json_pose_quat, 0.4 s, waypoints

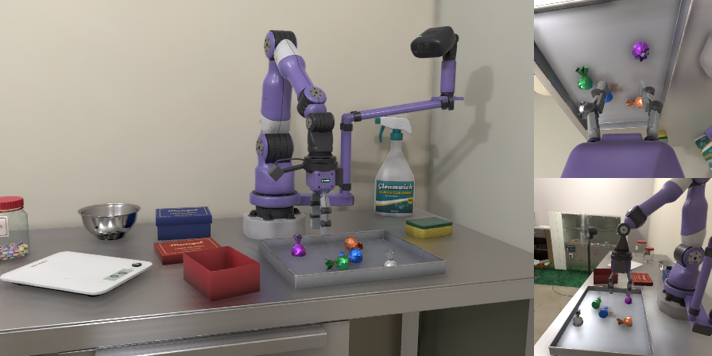R 206 85 70, -1 2 -100, -98 -21 1, 48. Camera 1256 -41 337, -99 2 -16, 2 100 0
{"arm": {"position": [0.206, 0.085, 0.070], "rotation": [0.004, -0.777, 0.630, 0.009], "gripper": 0.048}}

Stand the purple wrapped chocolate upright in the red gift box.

{"arm": {"position": [0.184, 0.047, 0.074], "rotation": [0.058, -0.851, 0.511, 0.102]}}
